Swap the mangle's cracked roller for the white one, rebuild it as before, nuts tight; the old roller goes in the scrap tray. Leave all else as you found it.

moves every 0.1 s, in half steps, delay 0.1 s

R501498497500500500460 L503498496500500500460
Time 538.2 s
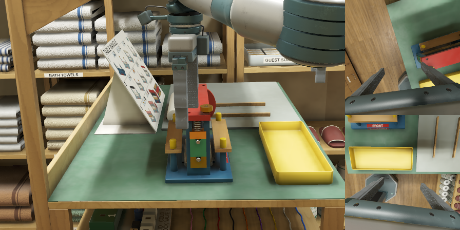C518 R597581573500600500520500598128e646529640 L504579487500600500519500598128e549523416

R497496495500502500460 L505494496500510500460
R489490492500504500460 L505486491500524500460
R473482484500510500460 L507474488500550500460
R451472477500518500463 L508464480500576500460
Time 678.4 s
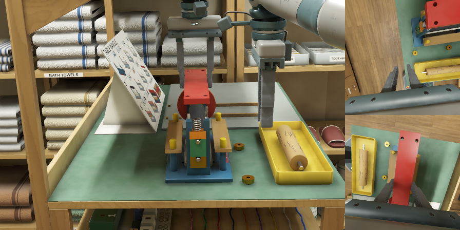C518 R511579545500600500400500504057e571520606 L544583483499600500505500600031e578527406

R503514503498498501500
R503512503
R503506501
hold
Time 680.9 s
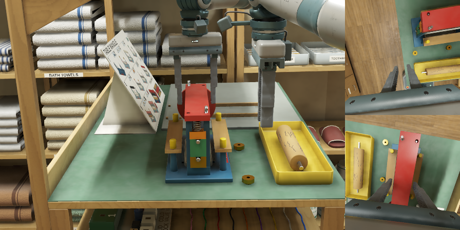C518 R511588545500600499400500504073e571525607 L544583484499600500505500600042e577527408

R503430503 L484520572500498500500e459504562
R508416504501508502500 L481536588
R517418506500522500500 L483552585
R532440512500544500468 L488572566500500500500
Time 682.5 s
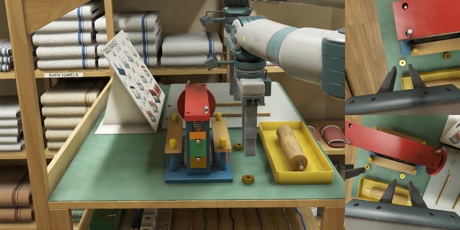C518 R540594556499600501498499600041e578525632 L539606504500600500504500600042e567539424

R510570503
R504542500
hold
hold
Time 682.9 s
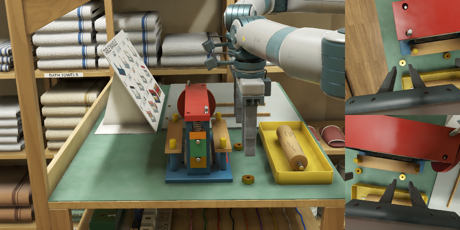C518 R541606556500600501503499600041e578530632 L539606504500600500504500600042e567539424

R502498499
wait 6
R503506501 L501506502
R503516501 L501514502
R503534501498502501500 L503532501
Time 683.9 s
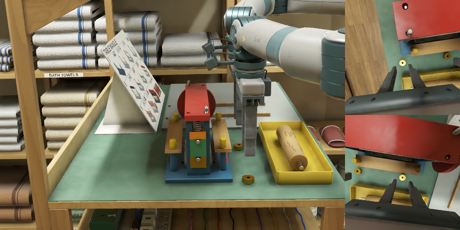C518 R541607556500600500503500600041e578531632 L539607504500600500504500600042e567540424

R500548500 L503548501
R501562502 L503562501
R502566499 L501566502500500500500
R502560499501500502500 L503560501e500530506
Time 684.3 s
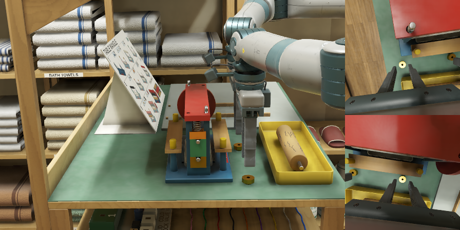C518 R541616556500600500504500600041e578537632 L539616504500600500504500600042e567545424

R503546501e497522493 L503548501
R503530501e497512493 L502530499
R503516501e498508494 L502518499
R502508499
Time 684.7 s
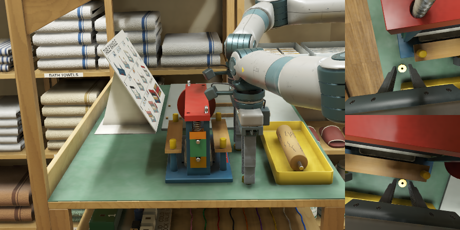C518 R541624556500600500504500600041e578540631 L539624504500600500504500600042e568548425

hold
hold
hold
R503496501500500500460 L503498501500500500460
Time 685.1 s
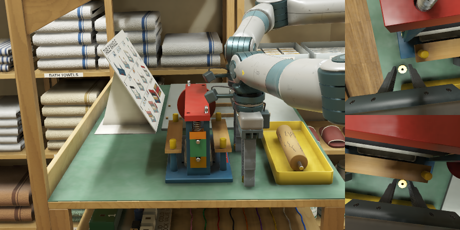C518 R541625556500600500504500600041e578541631 L539625504500600500504500600042e568549425

R503496501500500500460 L503498501500500500460
R503498501500500500460 L503498501500500500471
R502498499500500500490
R502498499500500500490
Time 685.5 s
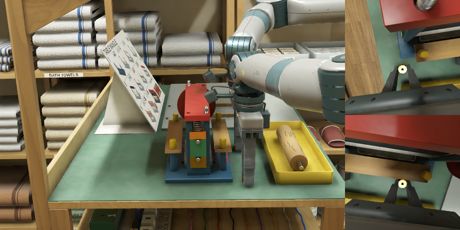C518 R541625556500600500504500600027e578541631 L539625504500600500504500600029e568549425

R502498499500500500490
hold
R503498501
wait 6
R503498501
hold
hold
R503482501500492500500 L501490502
R503462501500480500500 L501478502500496500500
R503430501498450501500 L503450501500484500500
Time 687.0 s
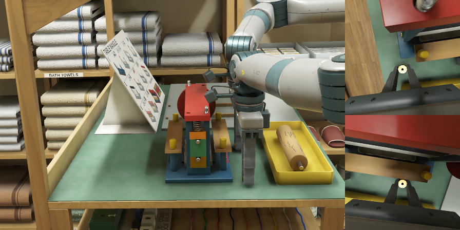C518 R541622556500600500499500600027e578539631 L539624504500600500503500600029e567548425

R503406501500422500500 L502426499500470500500
R503390501500402500500 L502408499500462500500
R503386501500394500500e502436499 L502404499499458498500
R503386501500392500500 L503404501500456500500
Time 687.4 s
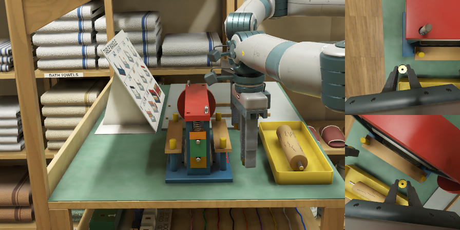C518 R541605556500600499448500586027e578530633 L539610504500600500483500598029e567541424

R501386502500392500500 L503404501500456500500
R503386501500394500500e500472496 L503404501498456501500e496446508
R501390502500394500500e503452490 L503402501499456498500e496444508
R491404505500392500500e502454489 L501404502499456498500
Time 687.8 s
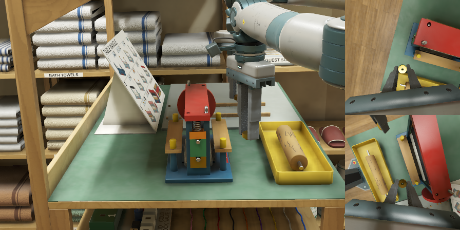C518 R541585556500600499407501536027e579521633 L539593504500600500456500590029e567532424

R483422511503392501500e502460489 L499406503500454500500
R470448517500392500500e498486490 L493416503500450500500
R458468524501392502500 L483430506500446500500
R447486530500392500500 L470448511500440500500
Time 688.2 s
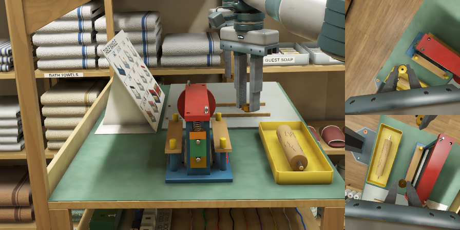C518 R536574559501600499405501470027e580516631 L537578504500600500431500573029e567523426

R442496532501392502500 L457462516500432500500
R440500535501394502500e491516486 L447478518500426500500
R440500535501394502500e493512486 L439488520498422501500
R440500535501392502500e491508482 L436494522499420503500
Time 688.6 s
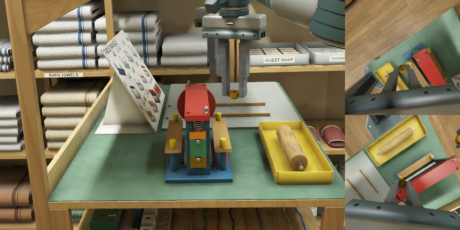C518 R525574565501600500443501418027e578518630 L528573507501600500407501536029e565520432

R440500535499392503500e491510482 L435498520499420503500
R440500535499392503500e487510475 L442504517501428502500
R442502532501394502500e487510471 L454510515501442502500
R447506530501402502500e487510471 L471520509501462502500
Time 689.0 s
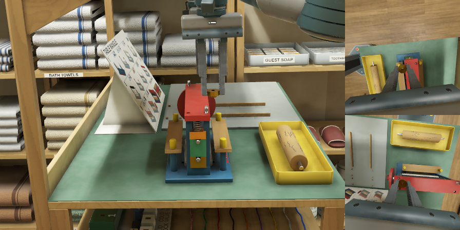C518 R514574571501600500506500400027e577520626 L517574511501600500400501492029e562519439

R456512525501418502500e488510473 L487526505499480503500
R472520517501446502500 L496526501
R488522507 L501518502
R499520503 L502512499
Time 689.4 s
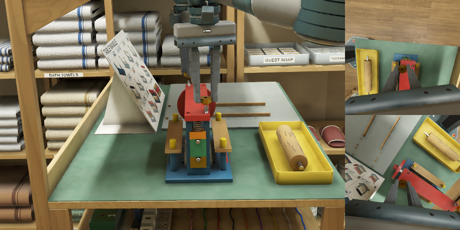C518 R507578574501600501543500410027e576522624 L515579511500600500401500483029e562521441

R503512501
R503506501 L504504499
hold
hold
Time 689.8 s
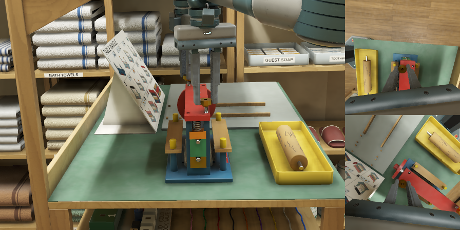C518 R507579574500600501543501410027e576522624 L515579511500600500401500483029e562521440

L506504498
R503506501500500500500 L507504497
hold
L505504496
L501498497
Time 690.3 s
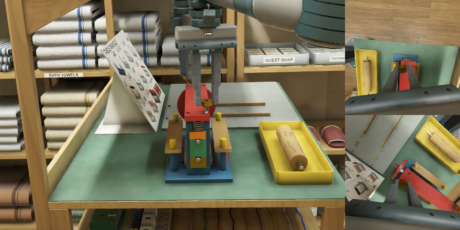C518 R507579574500600501543500410027e576522624 L516580511500600500401500483029e562522440

R503506501500500500500 L499498498
L498496501
L499498503500500500500
L500498504
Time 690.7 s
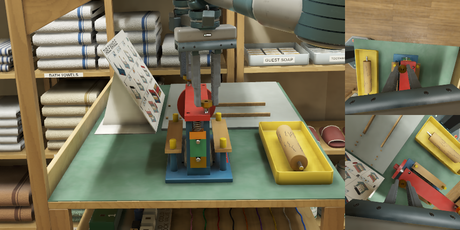C518 R507579574500600500543500410027e576522624 L515580511500600500401500483029e562522440

L502498506
L504498505
hold
L505498502
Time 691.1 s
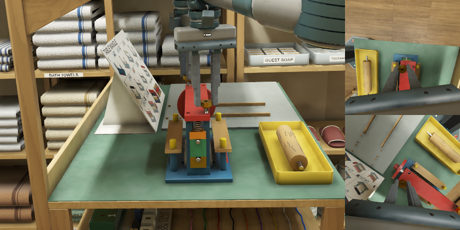C518 R507579574500600501543500410027e576522624 L515580511500600500401500483029e562522440

L506498500
L504498500
L502498499
hold
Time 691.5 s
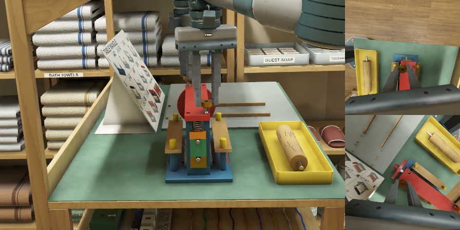C518 R507579574500600500543500410027e576522624 L516580511500600500401500483029e562522440

hold
R504506500
R506506500
hold
R506506498
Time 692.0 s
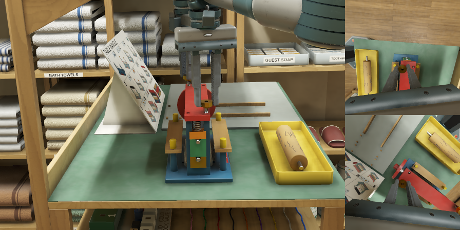C518 R507579574500600501543501410027e576522624 L515580511500600500401500483029e562522440

R503506497 L503496501
R501506497
R500506500
hold
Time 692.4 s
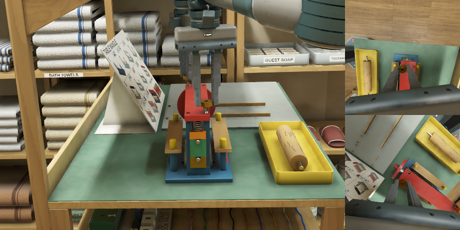C518 R507579574500600501543501410027e575522623 L516580511500600500401500483029e562522440

R501506502
R501506504
R504506505
R506506504
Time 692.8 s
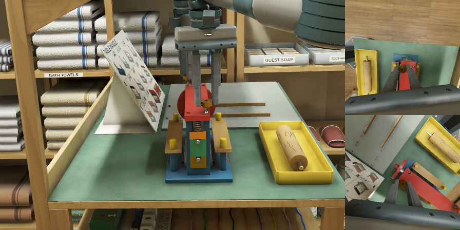C518 R507579574500600500544500410027e576522624 L516580511500600500401500483029e562522440

R507506502
R506506500
hold
R500502500
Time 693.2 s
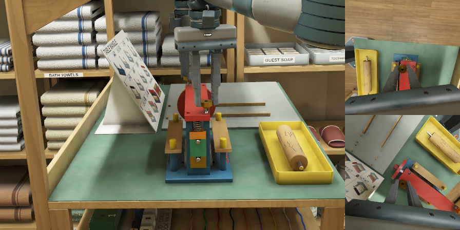C518 R508580574500600500543500410027e576523624 L515580511500600500401500483029e562522440

R500496500
hold
hold
R503502501 L502504499
R503506501 L502510499
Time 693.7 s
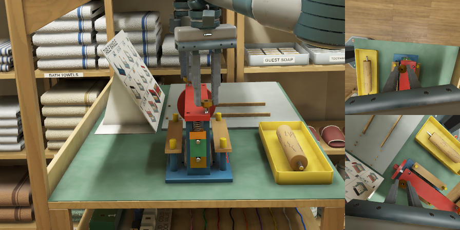C518 R507580574501600500543500410027e576523624 L516580511500600500401500483029e562522440

R503510501 L503512501
R503508501500508500500 L503508501500508500500
R501504502500546500500 L503502501500544500500
R501502502500588500500e497500493 L503500501500588500500e500502504
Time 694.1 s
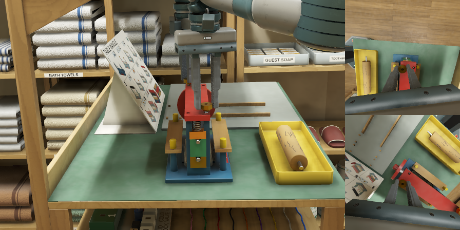C518 R508581574500600500541500409027e576524624 L515581511500600500401500486029e562523440

R501502502500618500500 L503500501500618500500
R501502502500630500500 L503502501500630500500
R501502502500632500500 L503502501500632500500
R501502502500634500500e498500494 L503502501500632500500e498510505
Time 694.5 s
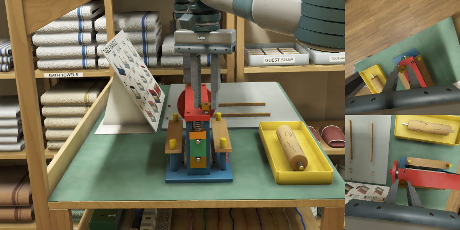C518 R508581574501600500473500404027e576524624 L515581511500600500415500553029e561524440

R500502500500634500500 L503502501500632500500
R500502500500634500500 L503502501500632500500
R500502500500632500500e498500494 L503502501500632500500e498508505
R500502500500632500500 L503502501500632500500
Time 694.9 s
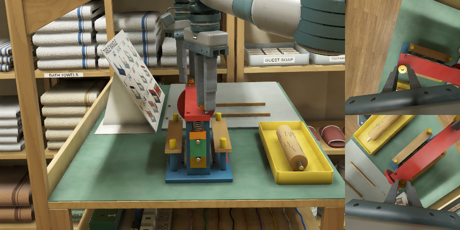C518 R508581574501600500411500454027e576523625 L515581511500600500480500598029e561525440

R500502500500634500500 L503502501500632500500
R500502500500634500500e498498494 L503502501500634500500
R500502500500634500500 L503502501500634500500
R500502500500632500500 L503502501500632500500e498506505
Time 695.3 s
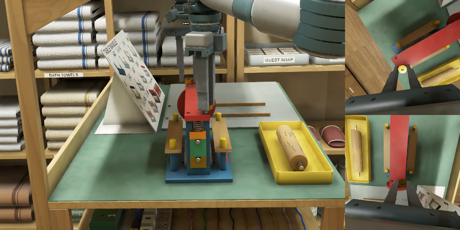C518 R508581574500600499406500533027e576522625 L515582511500600500558500582029e561526440

R498502501500632500500 L502502499500632500500
R498502501500634500500 L502502499500632500500
R498502501500634500500e497496493 L502502499500632500500e500504504
R498502501500634500500 L502502499500632500500
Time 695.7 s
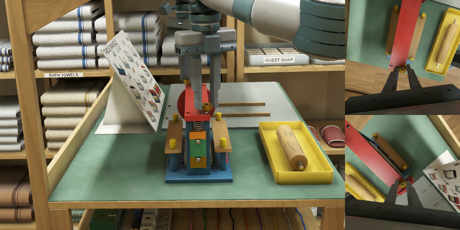C518 R508581574500600500459500591027e576522625 L515582511500600500599500514029e561527440

R498502501500632500500 L502502499500632500500
R498502501500634500500 L502502499500632500500
R498502501501634502500e497496493 L502502499500632500500e498504505
R498502501501634502500 L502502499500632500500
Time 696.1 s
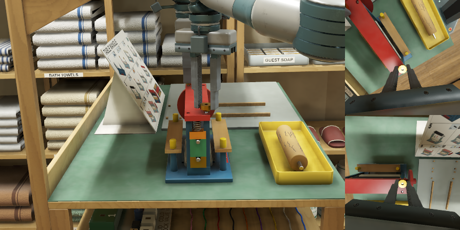C518 R508581574500600500538500593027e576521625 L515582511500600500578500438029e561527440

R499502503501632502500 L502502499500632500500
R499502503501632502500e497496493 L502502499500632500500
R499502503501634502500 L502502499500632500500e498504505
R499502503500634500500 L502502499500630500500
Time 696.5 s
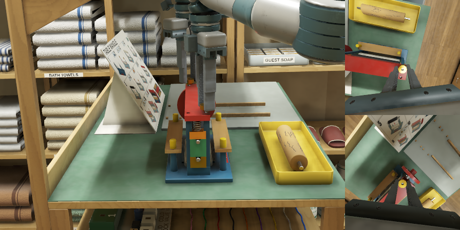C518 R508581574500600500593500536027e576520625 L516582511500600500508500400029e561528440

R499502503500634500500 L502502499500630500500
R499502503502626499500 L503502501500624500500
R499502503502588499500 L503502501500588500500
hold
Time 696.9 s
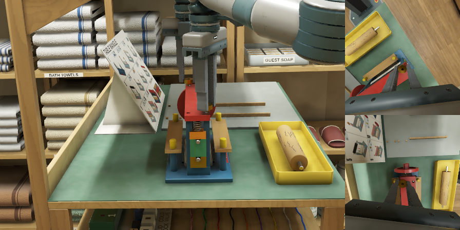C518 R508581574500600500592500460027e576519624 L516582511500600500436500423029e561528441

R501502502501514502500
L503502501500502500500
hold
hold
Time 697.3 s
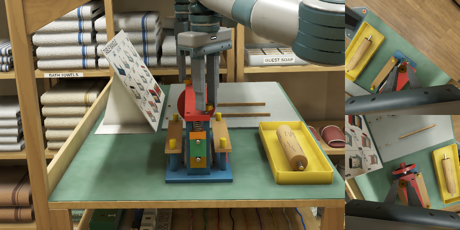C518 R508581574500600500586500450027e576519624 L516582511500600500427500431029e561529440

R503498501500500500500 L503498501
hold
hold
hold
L503498501500500500500
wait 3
R503498501500494500511 L503498501500492500510
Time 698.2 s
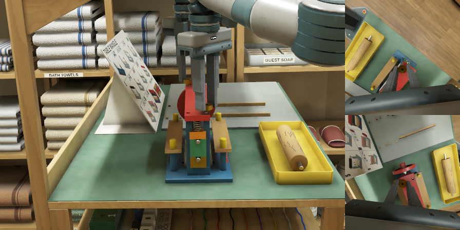C518 R508581574501600500586500450027e576519625 L515582511500600500427500431029e561529440

R501500502501458502500 L503500501500456500500
R501502502501416502500 L503502501500416500500
R501502502500384500500 L502502499500384500500
R502500499500372500500e497506493 L502500499500372500500e497500503
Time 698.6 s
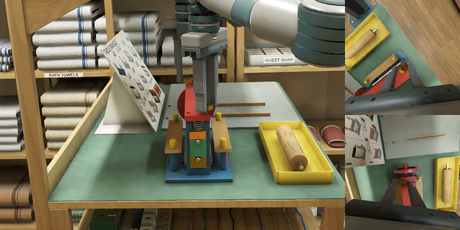C518 R507582574500600501599500488038e576520625 L516582511500600500461500408039e561529440

R504498499500370500500 L502498499500370500500
R504498499500370500500 L503496501500370500500
R503498501500368500500 L503498501498368501500
R503500501500368500500e495508493 L502498499498368501500e498498507
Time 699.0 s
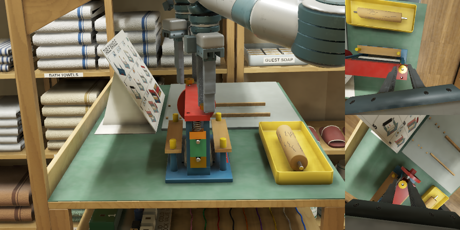C518 R507582574499600500577500564038e576521625 L516582511500600500540500408039e561529440

R503500501500368500500 L502498499500368500500
R504496499500370500500 L502498499500368500500
R504496499500370500500 L503498501500368500500
R504498499500368500500e497506493 L503498501500368500500e498498507
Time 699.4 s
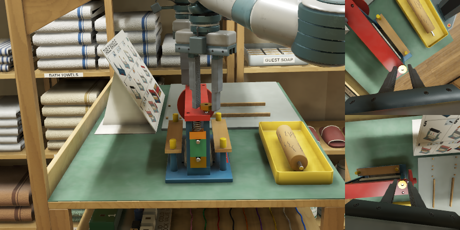C518 R507582574500600500507500600038e576522625 L515582511500600500594500466039e561529440

R503500501500368500500 L503498501500368500500
R503498501501368502500 L502498499500368500500
R503498501501368502500e495504491 L504498499500370500500
R504498499500368500500 L502498499500370500500
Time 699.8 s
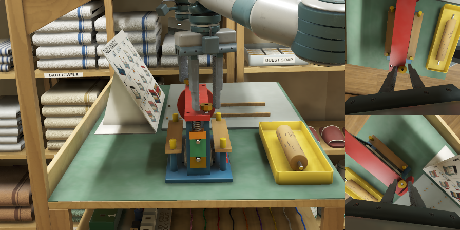C518 R507582574500600499432500574038e576523626 L515582511500600500589500545039e561529440

R504498499500370500500 L502498499500368500500e500496504
R504498499500370500500 L503498501500368500500
R503498501500368500500e497504491 L503498501500368500500
R503498501500368500500 L503496501500368500500
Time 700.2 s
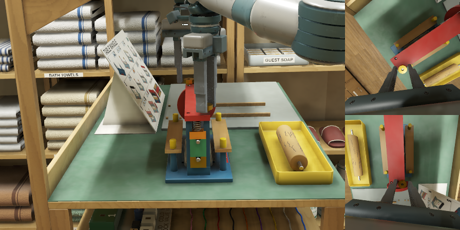C518 R508582574501600499400501502038e576524625 L515582511500600500529500596039e561528440

R503498501500368500500 L504498500500368500500
R504500500500368500500e497506493 L504500500502368499500
R503498501501368502500 L503498501502370499500
R503498501499370503500 L502498499500368500500e501498502
